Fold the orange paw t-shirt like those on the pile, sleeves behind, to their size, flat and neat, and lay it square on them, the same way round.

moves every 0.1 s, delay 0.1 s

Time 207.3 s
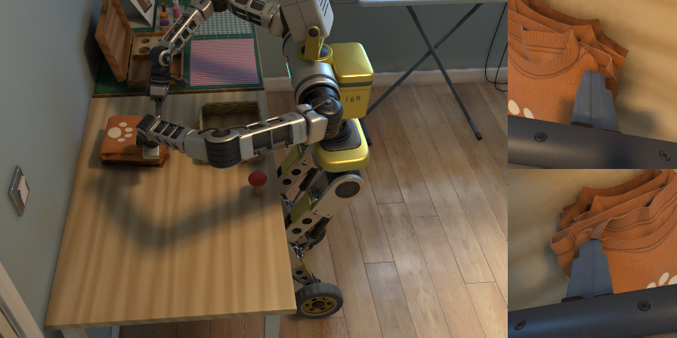C546 R418803597491589456503456410000e467727671 L419803560487589543504544410000e480733493

R500484501500499500500 L500484499
R500481501 L500481500
R499483500501500501510 L500483499500500500510
R497486500502501502508 L500485497500500500507
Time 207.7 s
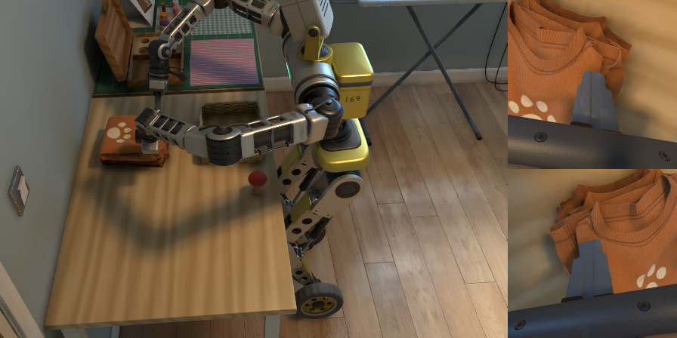C546 R418796598491589456504456410000e468724673 L419796559487589543503544410000e481730492

R495487499504501502505 L501488495500500501503
R493488498504501503500 L502488493501499501500
R489488497505501504511 L504489491501499501506
R486489496505501504500 L505489489501499502500
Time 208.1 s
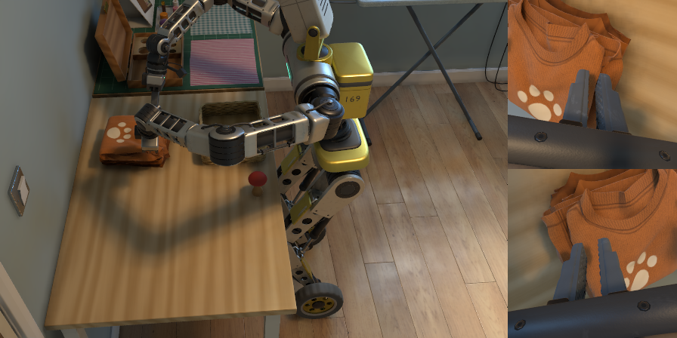C546 R415790597487591461504462408023e468720671 L419791556486589544504545411015e482727490

R484489495505501504509 L505490488501499502506
R482490494505502504500 L506491486
R481493494505502504509 L506493486501500501506
R480495494506501504500e495494478 L505494486501499502500
